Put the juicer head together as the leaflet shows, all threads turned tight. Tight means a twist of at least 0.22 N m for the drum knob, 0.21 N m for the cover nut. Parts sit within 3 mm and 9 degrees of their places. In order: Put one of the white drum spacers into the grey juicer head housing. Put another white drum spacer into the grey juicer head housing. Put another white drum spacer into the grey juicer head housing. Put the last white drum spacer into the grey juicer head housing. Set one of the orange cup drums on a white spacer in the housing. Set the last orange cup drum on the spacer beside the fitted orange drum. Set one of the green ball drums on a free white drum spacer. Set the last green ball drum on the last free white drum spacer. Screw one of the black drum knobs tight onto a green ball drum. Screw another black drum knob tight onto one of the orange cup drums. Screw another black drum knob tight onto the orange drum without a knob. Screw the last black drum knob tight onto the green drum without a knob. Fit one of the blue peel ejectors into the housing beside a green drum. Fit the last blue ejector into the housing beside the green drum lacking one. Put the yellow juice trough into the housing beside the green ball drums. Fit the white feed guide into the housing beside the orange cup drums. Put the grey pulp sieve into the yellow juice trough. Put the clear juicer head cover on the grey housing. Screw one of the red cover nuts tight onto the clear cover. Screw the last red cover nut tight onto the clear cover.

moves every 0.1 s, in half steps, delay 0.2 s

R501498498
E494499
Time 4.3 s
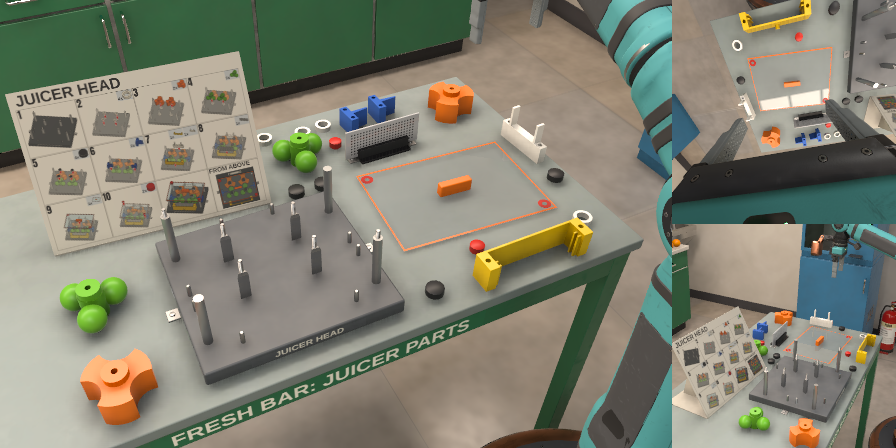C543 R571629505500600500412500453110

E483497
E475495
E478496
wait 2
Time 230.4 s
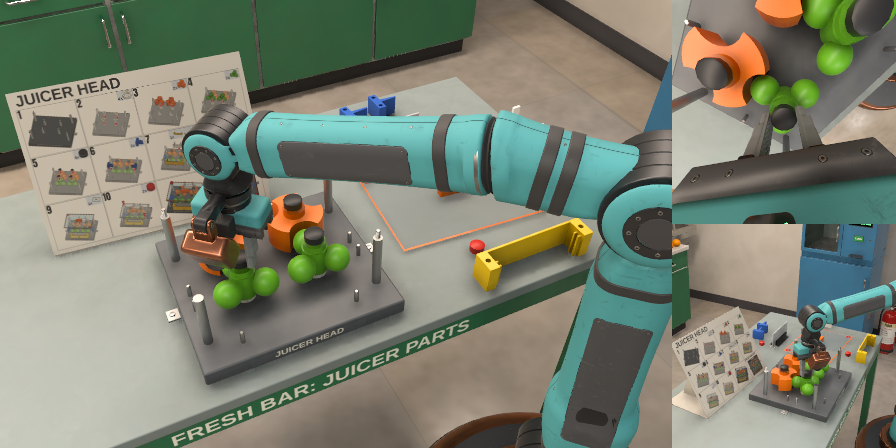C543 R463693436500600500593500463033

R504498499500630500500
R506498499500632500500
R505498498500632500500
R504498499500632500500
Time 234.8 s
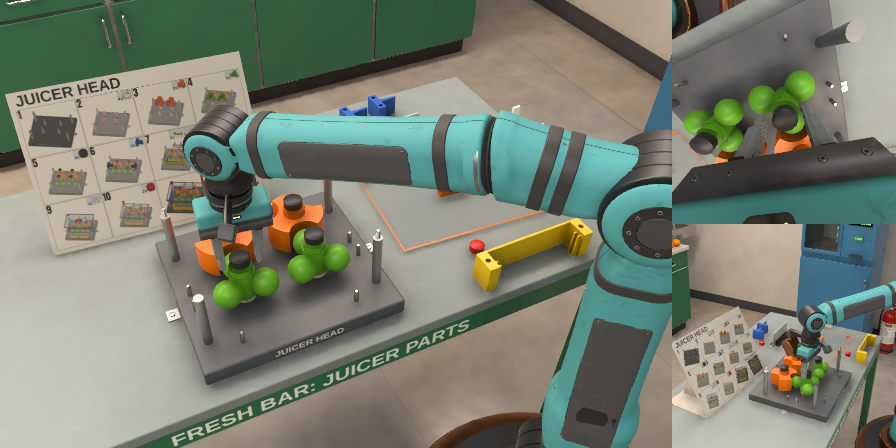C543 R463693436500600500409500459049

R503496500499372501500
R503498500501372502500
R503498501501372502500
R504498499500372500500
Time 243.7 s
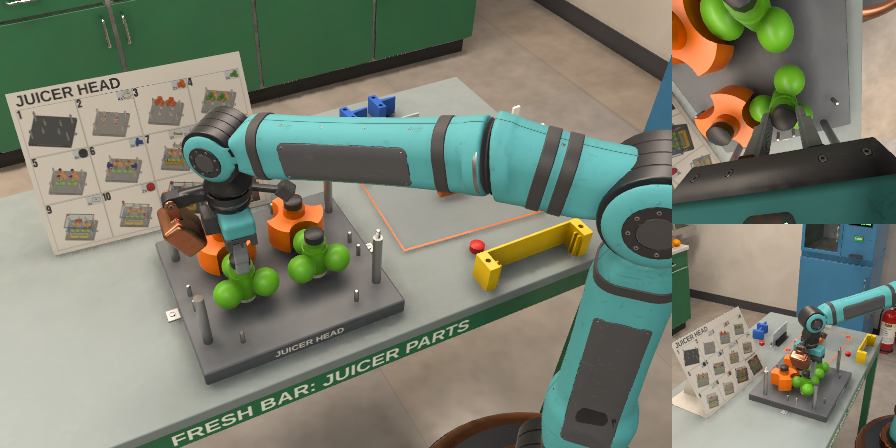C543 R463693436500600500527500404033

R506498499498632500500
R506498498498632501500
R506498499500626500500
R506498497500614500500
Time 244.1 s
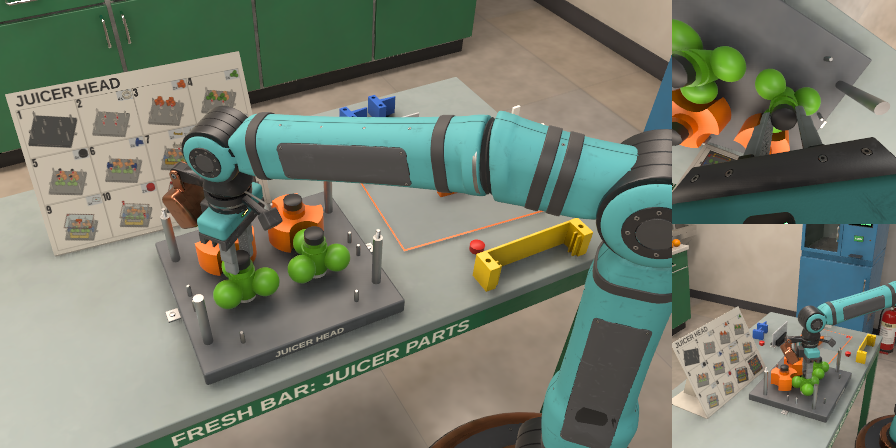C543 R463693436500600500448500414033

R506498499500598500500
R505498498498584499500
R504498499500570500500
R504498499500556500500
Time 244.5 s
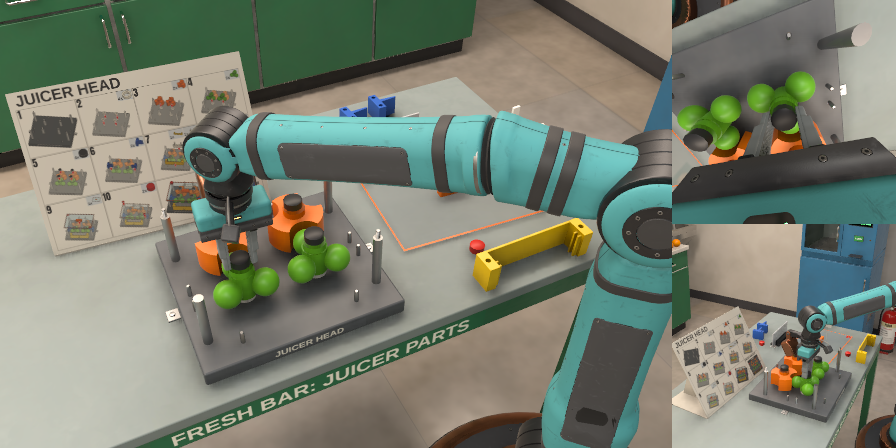C543 R463694436500600500405500469033

R504498500500540500500
hold
hold
hold
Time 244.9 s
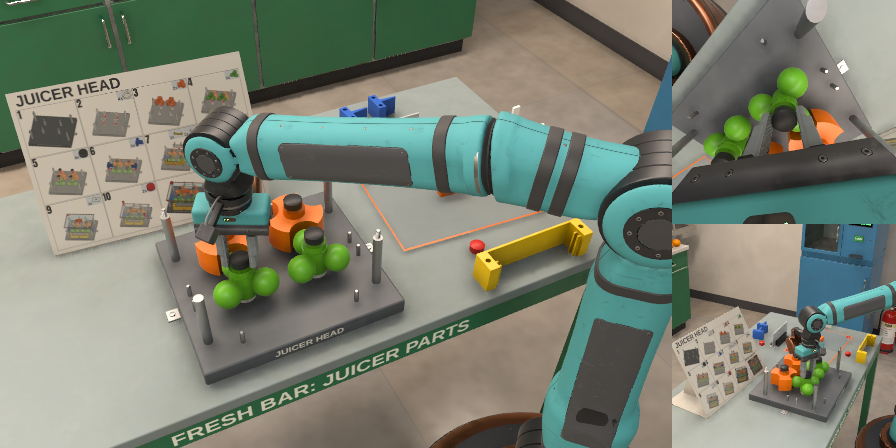C543 R463694436499600500400499504034

R504498500500530500500
R504498500500552500500
R504498500500550498500
hold
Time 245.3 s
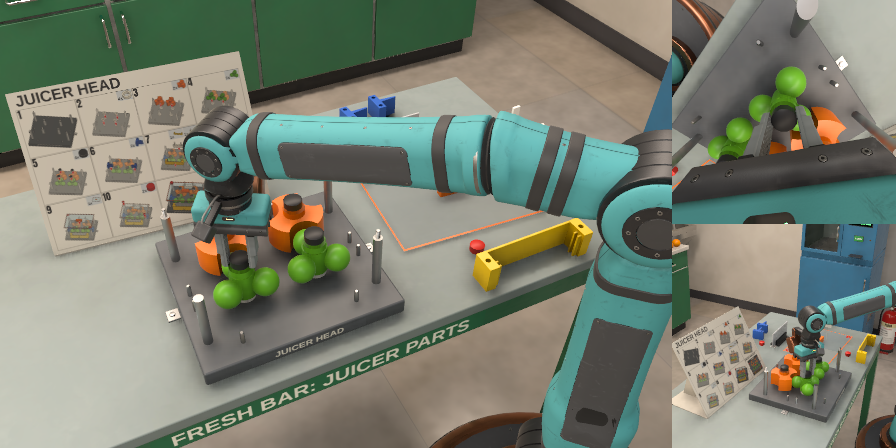C543 R463694436500600500401500511033

hold
hold
R504496499500504500512
hold
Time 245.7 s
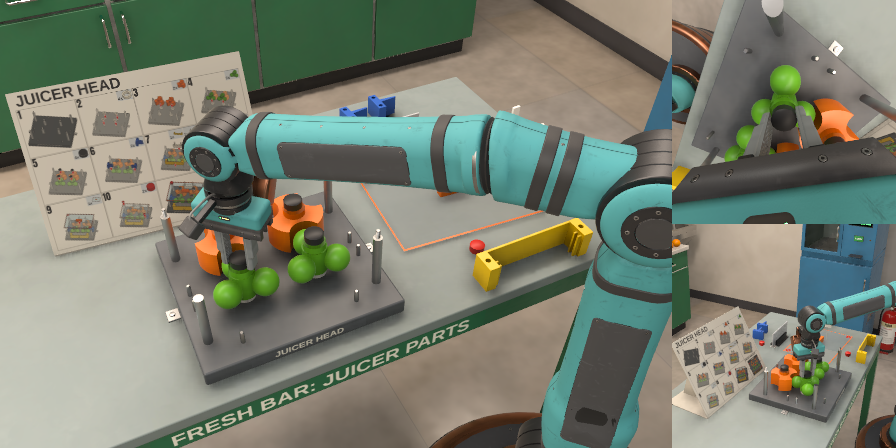C543 R463694436500600499405500531033

hold
hold
hold
hold
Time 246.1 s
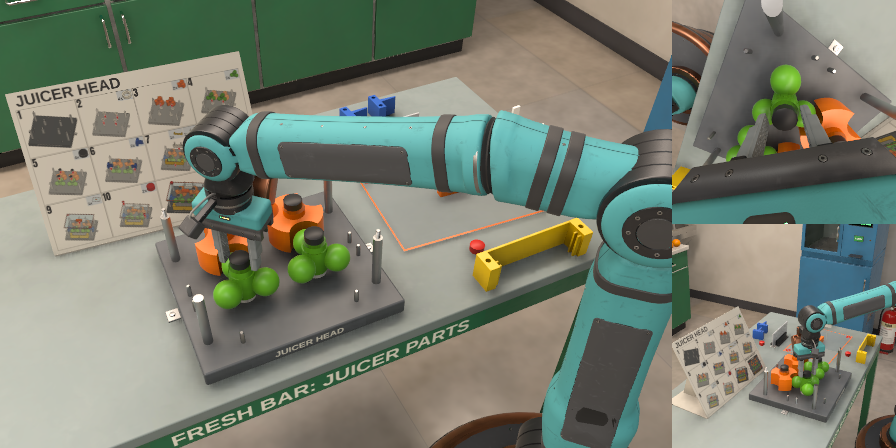C543 R463693436500600499405500532045

hold
R504494501503500501500
R504486501
R505468502502498499500
R505448509500494500533
R514436529500486500500
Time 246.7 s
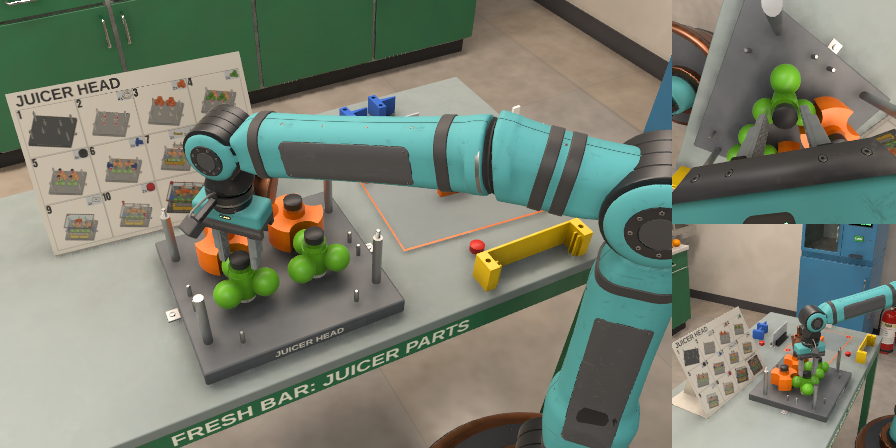C543 R463692436500600500405500532045

R523434551500476500500
R537450581500462500500
R545470604500452500500
R554490622500444500500
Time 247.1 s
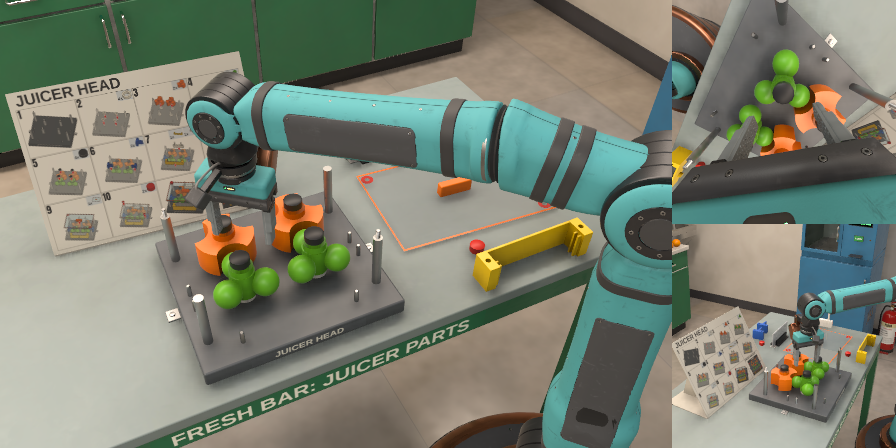C543 R466682443500600500402500522078

R558502629500438500500
R558508633502436500500
R559508635502434500500
R557508637502434500500
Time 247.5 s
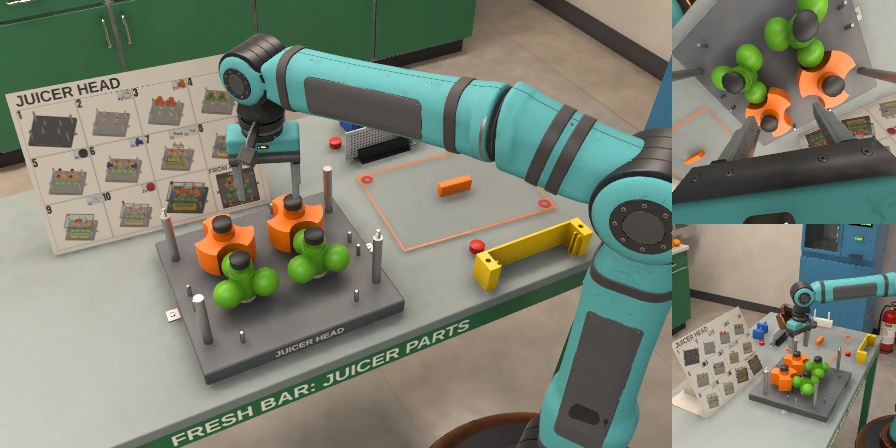C543 R475680464500600499401500486078

R559510637502434501500
R560514636503436499500
R560516636501436498500
R558518635501438498500
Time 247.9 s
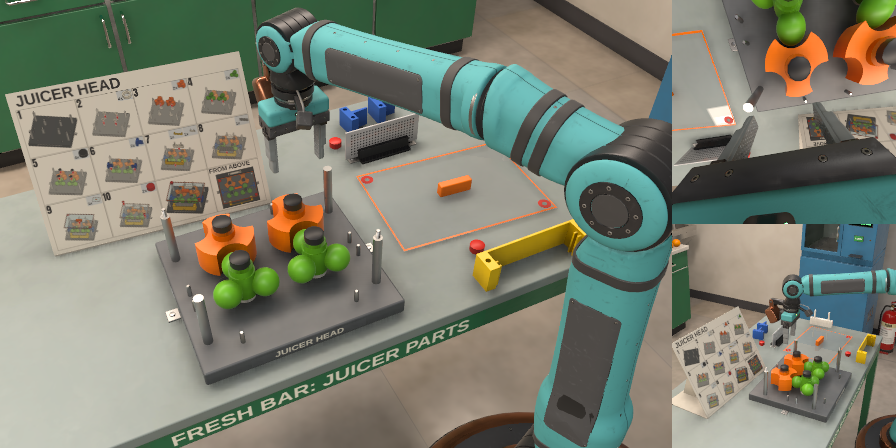C543 R485682489499600500415499447078

R558524633501438498500
R558526633503438500500
R559526632502438499500
R558526634502438499500
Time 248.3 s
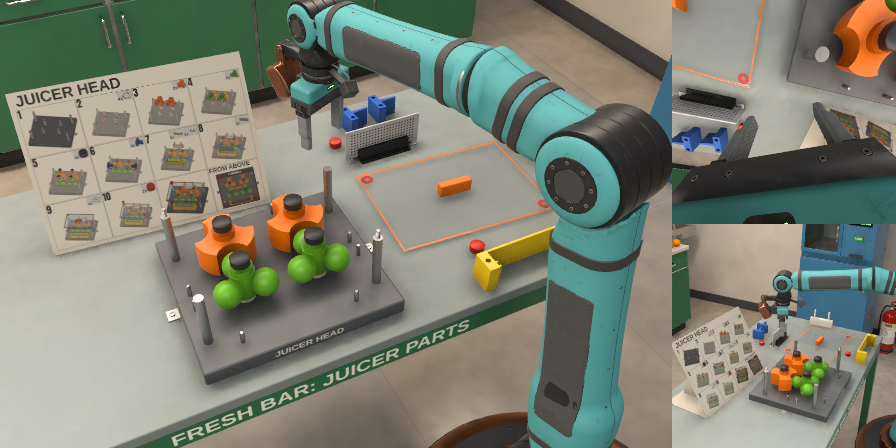C543 R495686514500600500442500419078

R557526633500438500500
R556526633500438500500
R558526631502438499500
R556530630502438500500
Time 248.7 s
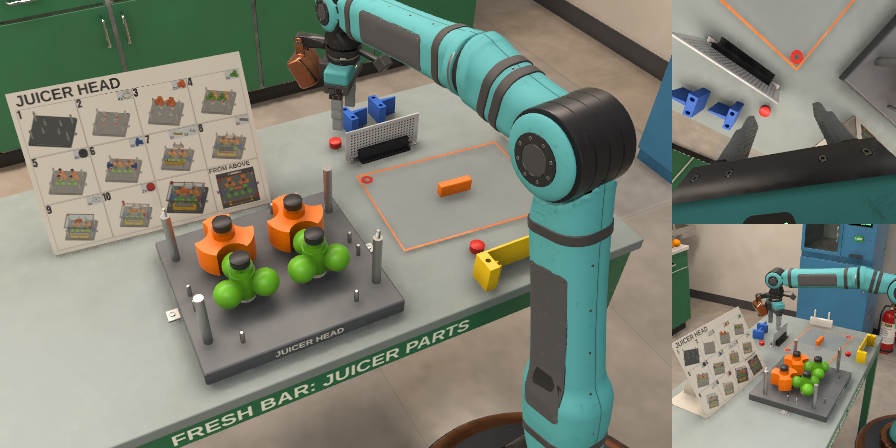C543 R505691538500600499478499403078

R556534628502440500500
R554542621502442500500
R549548612502446500500
R540546590500456500500
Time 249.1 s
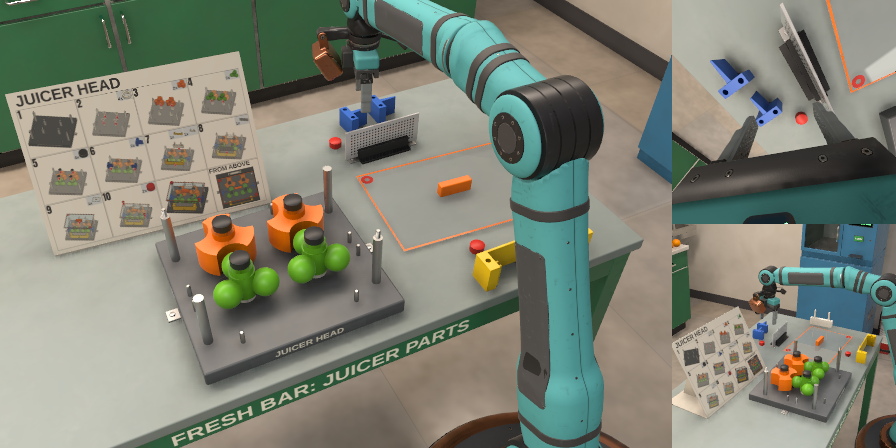C543 R516697562500600500516500401078

R529540569501466498500
R519526541501480498500
R509512519503490499500
R504502506502496501500
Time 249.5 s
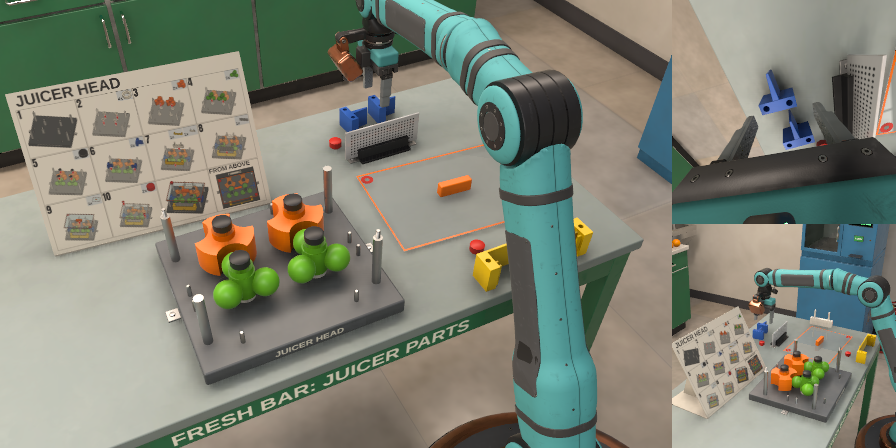C543 R523705579500600499542500409078

hold
hold
hold
hold
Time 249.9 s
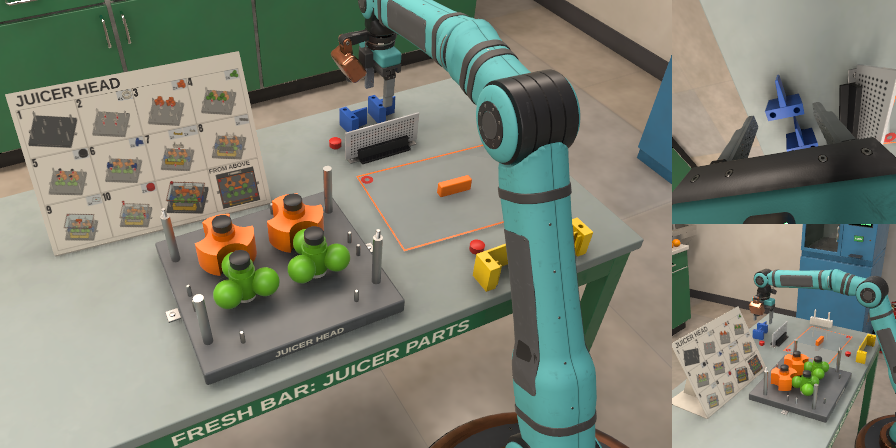C543 R523707581500600500545500410078

hold
hold
R497496496
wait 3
R497510496
R498524495
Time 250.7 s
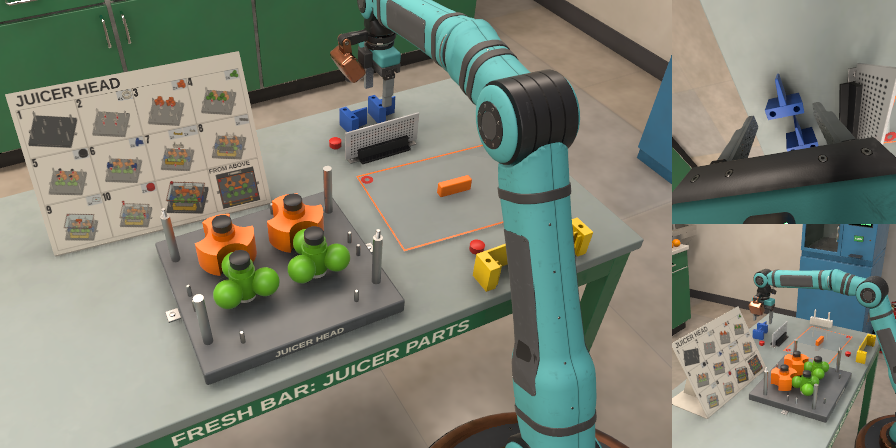C543 R523706580500600500545500410078

R498534495
R500532496
R499522497
R499514497500500500462
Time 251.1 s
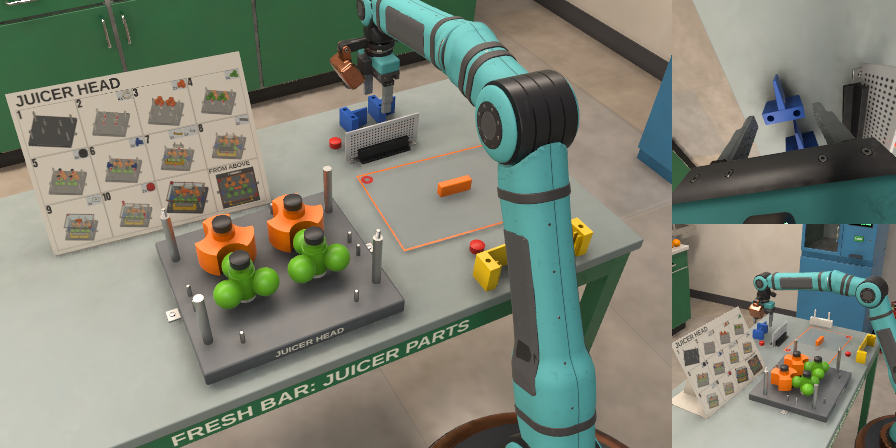C543 R523711580500600500545500410078

hold
hold
hold
hold
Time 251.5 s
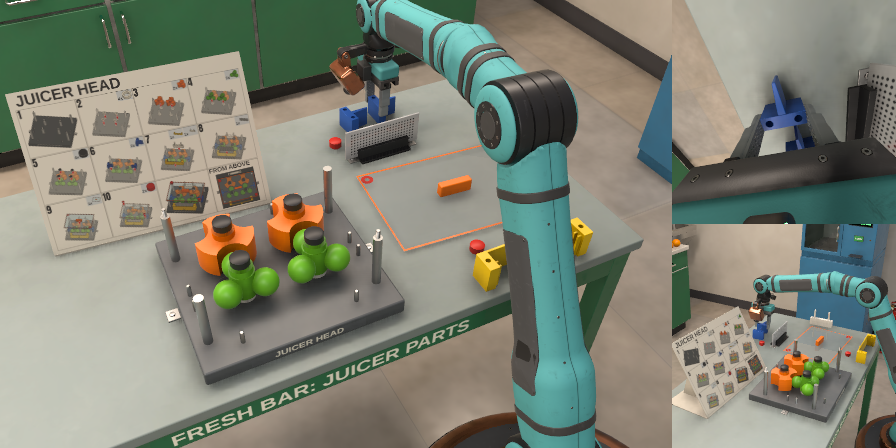C543 R523714580500600500545500410055

R500494496
R501486494500504500500
R500468487501510498500
R498448477501518498500
R493424457500530500500
R492410438500544500500
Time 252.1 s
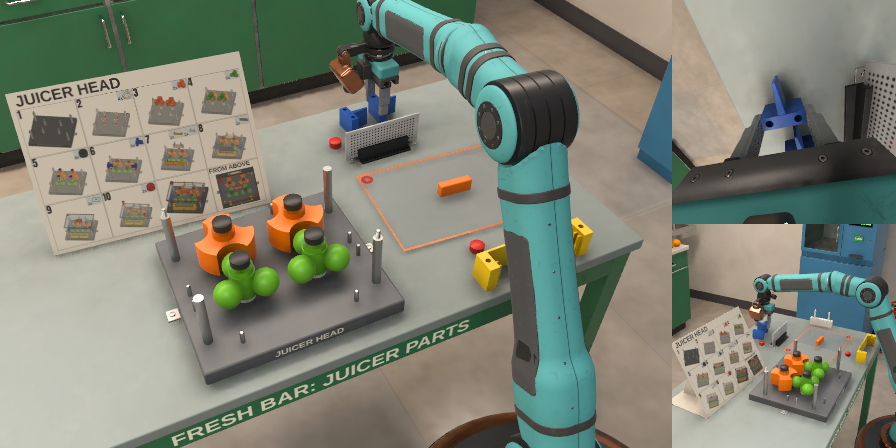C543 R523712579500600500542500409055

R492406418500562500500
R490414404500574500500
R487430392500584500500
R484444385500588500500
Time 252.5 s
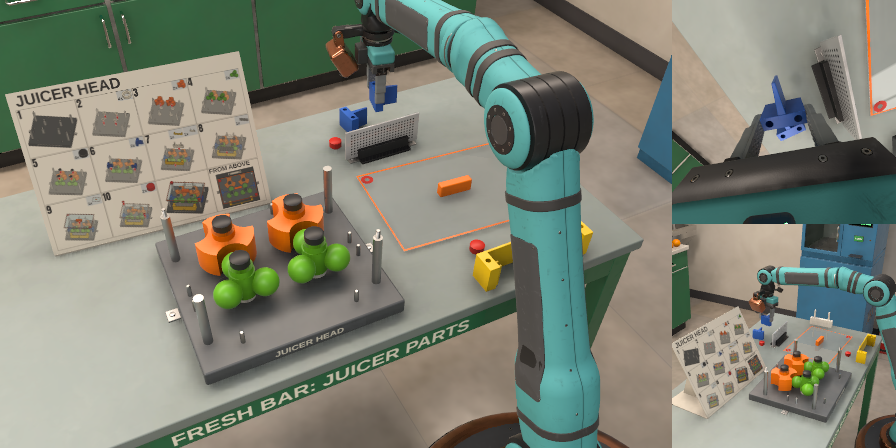C543 R521698569500600500518500402055

R486458379500592500500
R486466378500596502500
R486470377501596502500
R485470375498598501500
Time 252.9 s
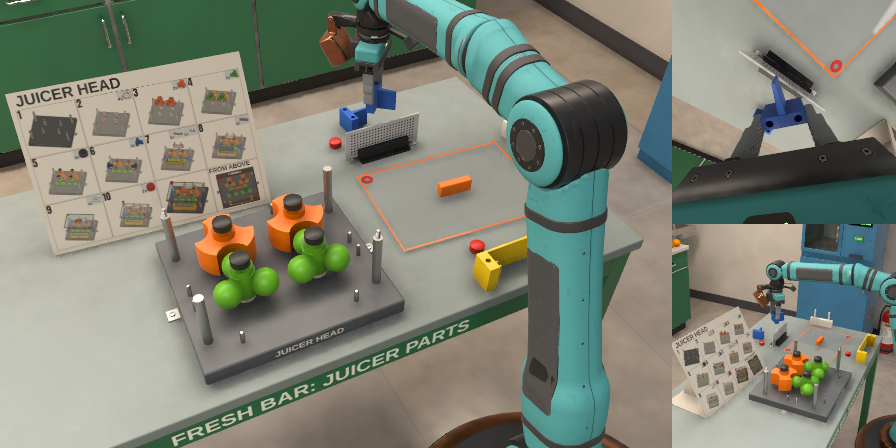C543 R519687549501600500464500407055

R486470375498598501500
R486470376499598501500
R486470376500596500500
R486470375500596500500
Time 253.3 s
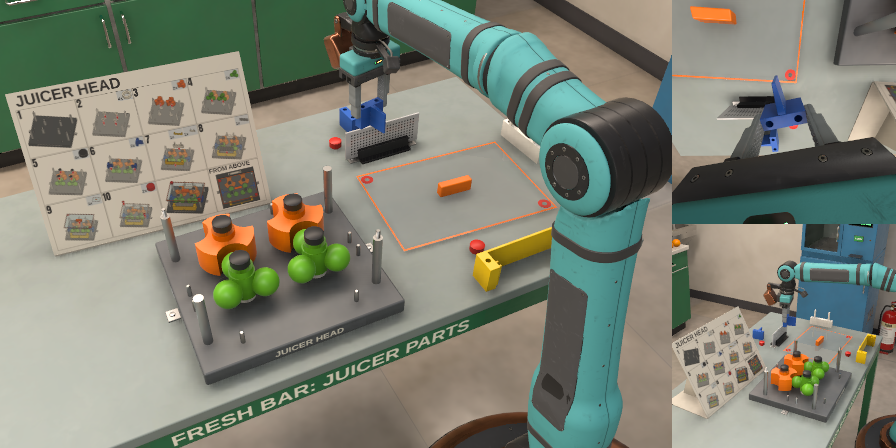C543 R516682527500600500416500445055

R485472375500596500500
R487476375500596500500
R488488380498594500500
R489504386498590500500
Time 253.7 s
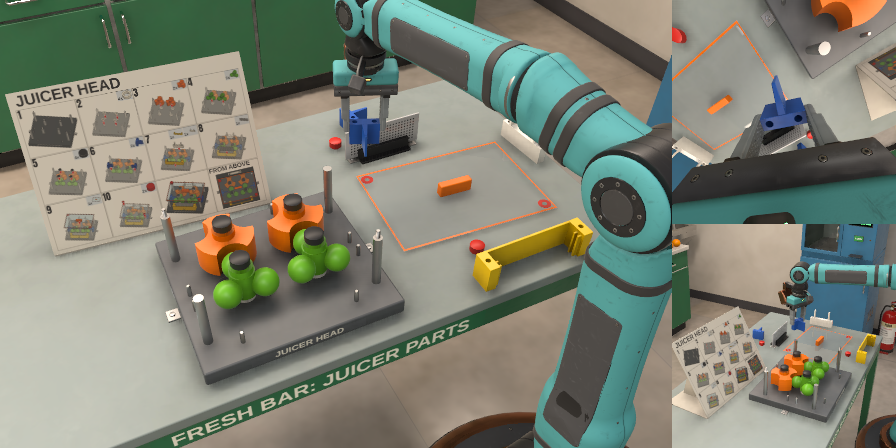C543 R513677504500600501400500503055

R489534394498584501500
R488560403498576501500
R490582412498568501500
R492588422499562501500
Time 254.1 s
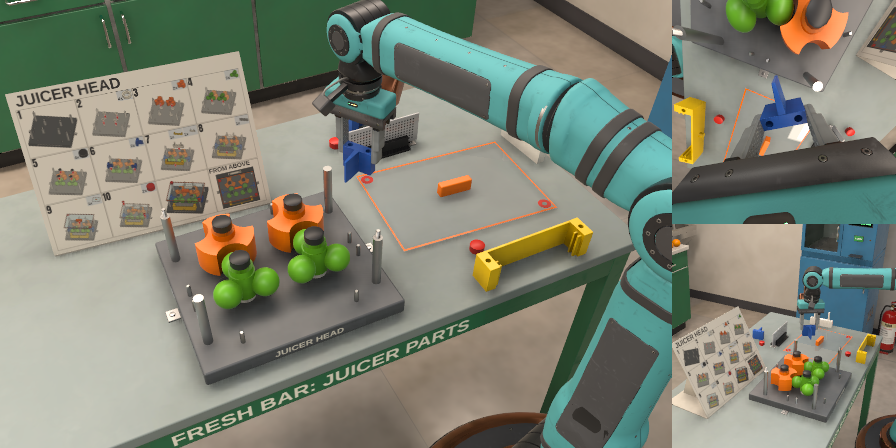C543 R511678483500600500418500557055

R494582435500552500500
R496564449500540500500
R499540468500524500500
R500520484499512502500
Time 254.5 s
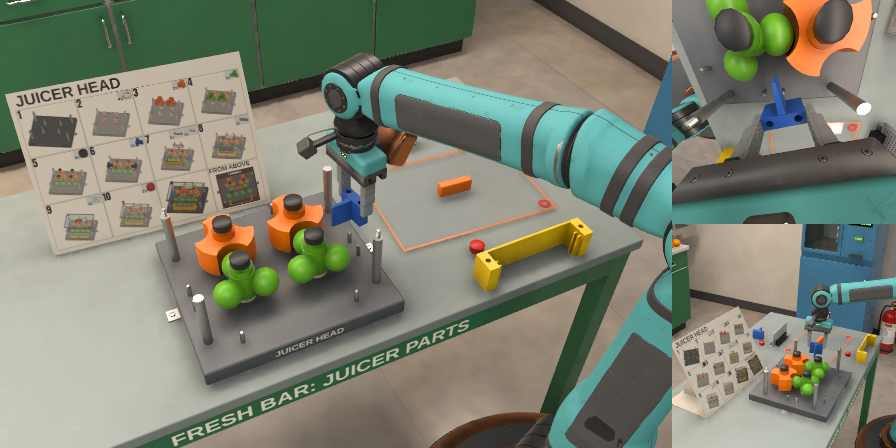C543 R509693469500600500447500585055

hold
R500498496500502500500
R501496498
hold
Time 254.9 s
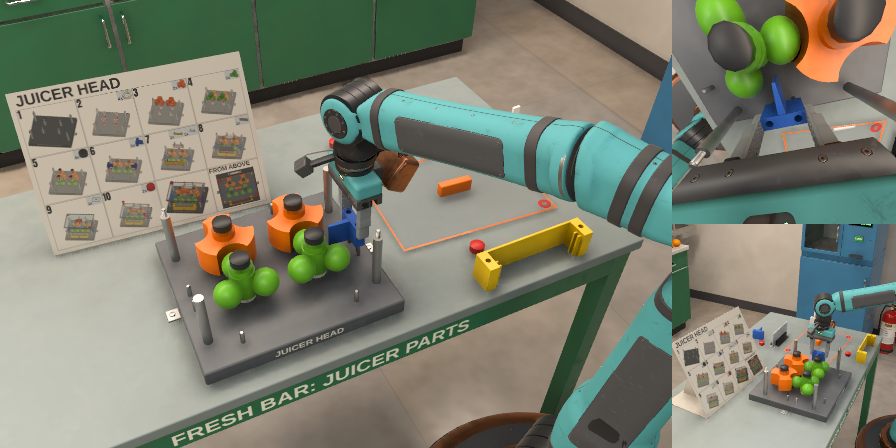C543 R509699465500600500456500590055

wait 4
R503498499
hold
hold
R503498499
hold
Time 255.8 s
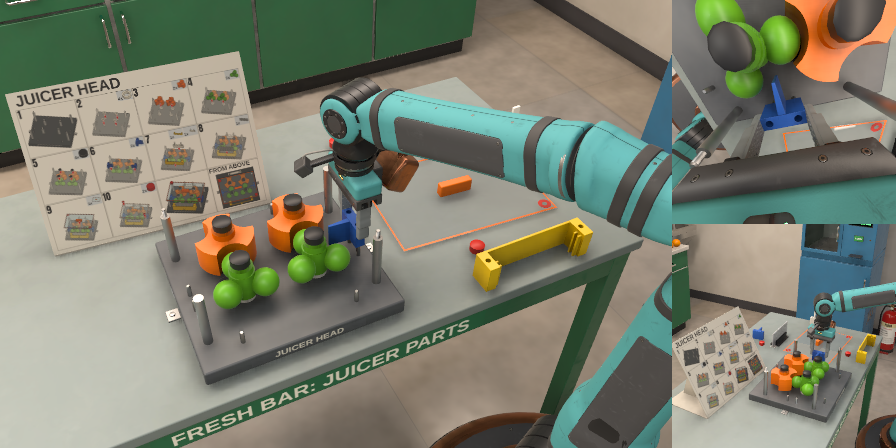C543 R509699464500600500457500590055

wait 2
R501500498
R503502499
R503504499
R503506499
R501510498
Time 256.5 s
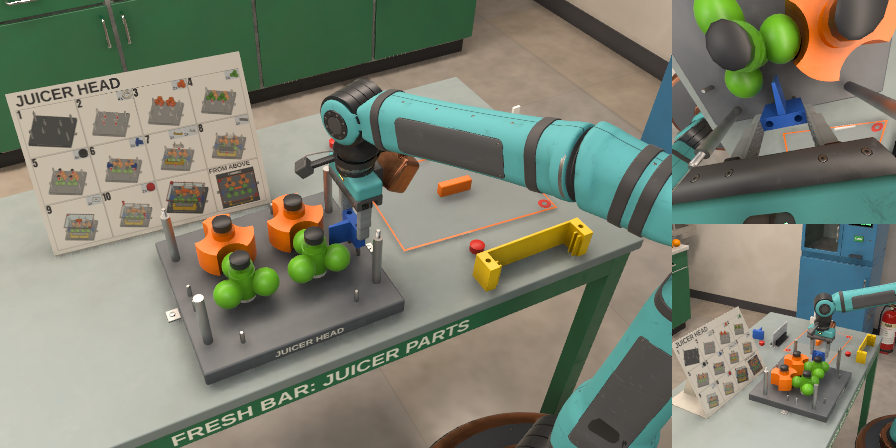C543 R509700465500600500457500590055

R501512498
R501512498
R503510499
R503510499
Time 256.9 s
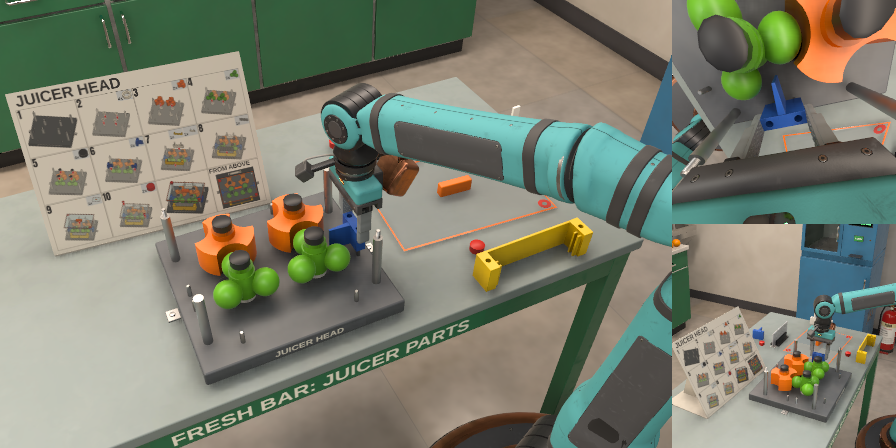C543 R509702465500600500457500590055

R501510498
R501512498
R501512498
R501510498
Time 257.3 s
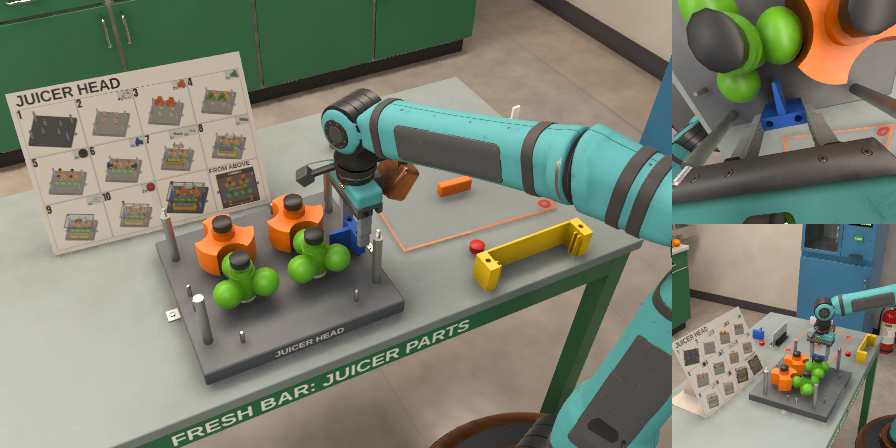C543 R509704465500600500457500590055

R501508498
hold
hold
hold
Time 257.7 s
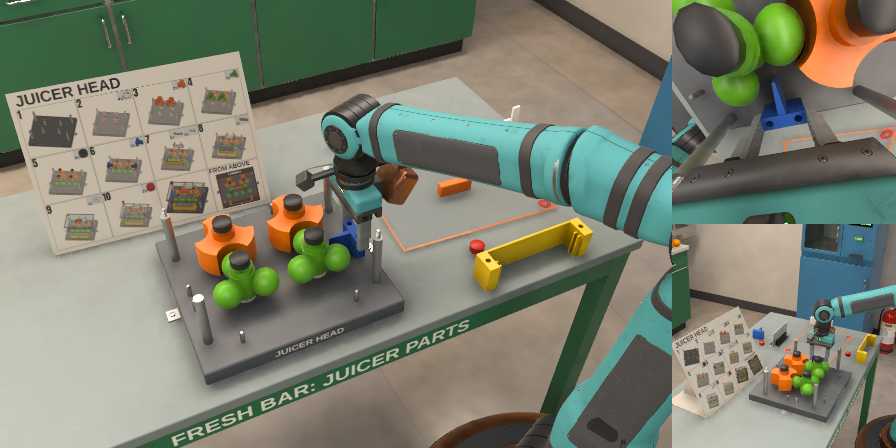C543 R509706464500600500457500590055

R503500499499500502512
hold
hold
hold
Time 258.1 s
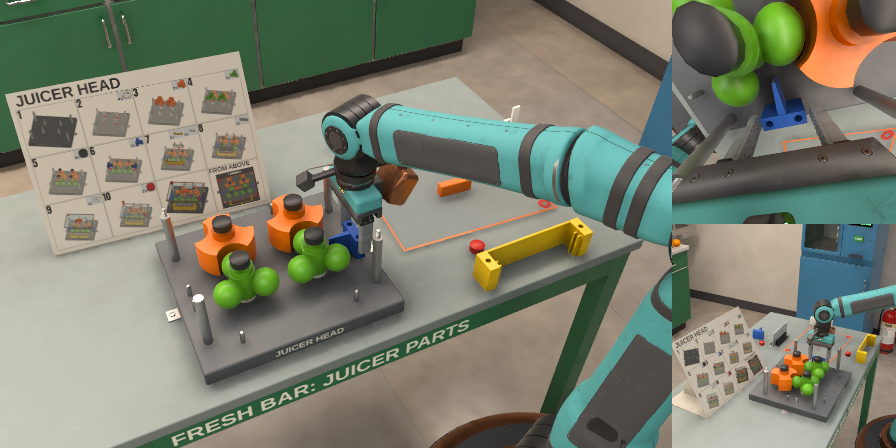C543 R509707464500600499457500590067

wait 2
R501494498
R500492500502500501500
R500478500
R501458503
R500432513500500500510
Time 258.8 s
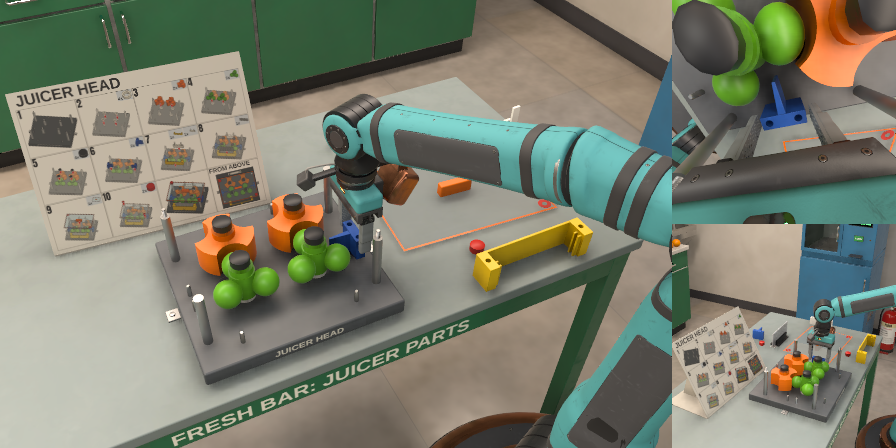C543 R509706465500600500457500590067

R501410529
R500404551500498500500
R500410573
R498432597
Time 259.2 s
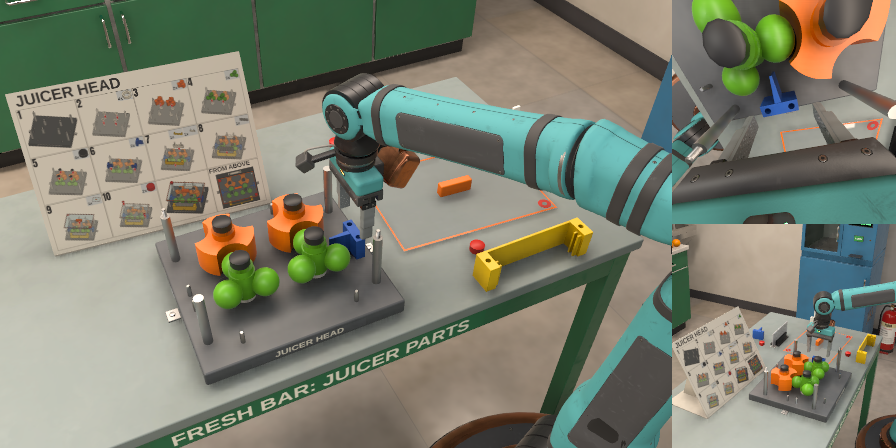C543 R509696467499600500457500590077

R498460613500498500500
R497488625501496498500
R498508631501496498500
R498522633501496498500
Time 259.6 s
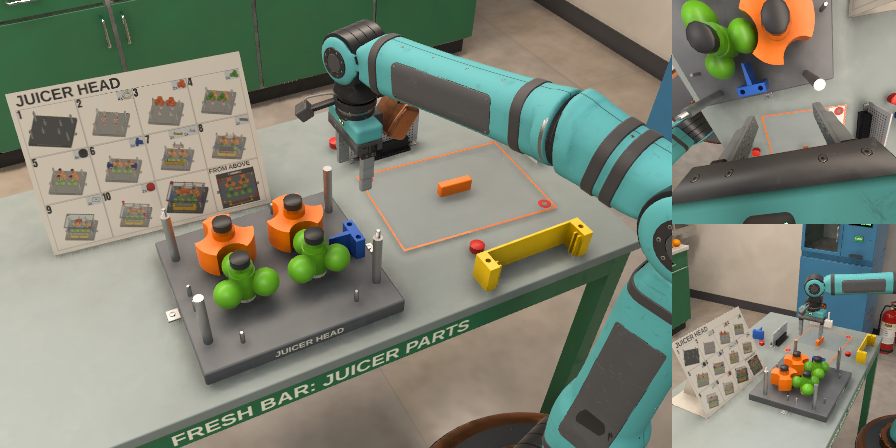C543 R509683483499600500456500590077

R499528634
R500530635502496501500
R499530635502496501500
R499530635
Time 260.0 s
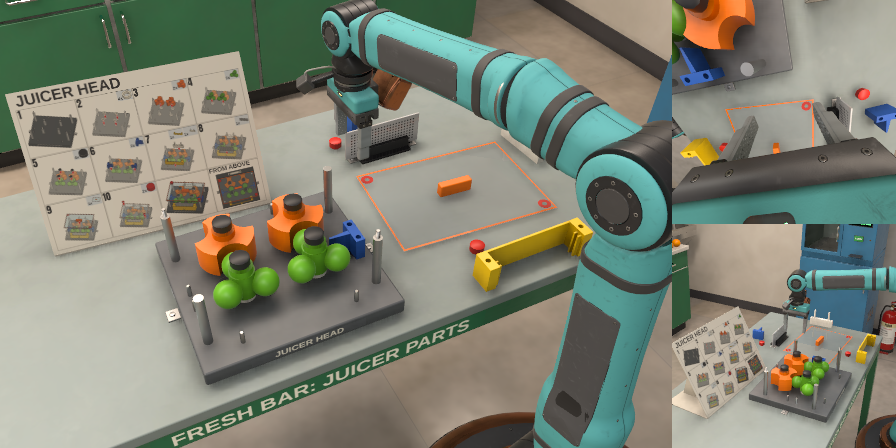C543 R508686507500600499454501589077

R497530635501496498500
R498530633
R498532632502496501500
R498540625
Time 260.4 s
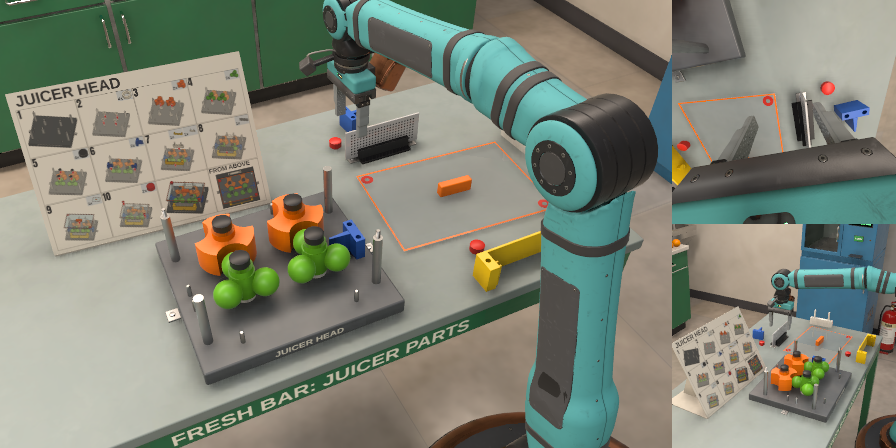C543 R508691532500600499452500587077

R499548619502498501500
R499550601
R498546580503498499500
R499534553
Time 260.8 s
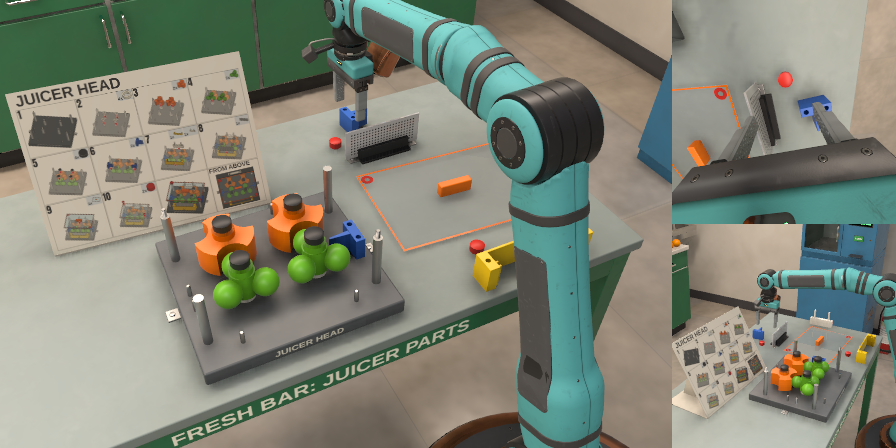C543 R507699556500600499450500587077

R499520530
R500508512
hold
hold
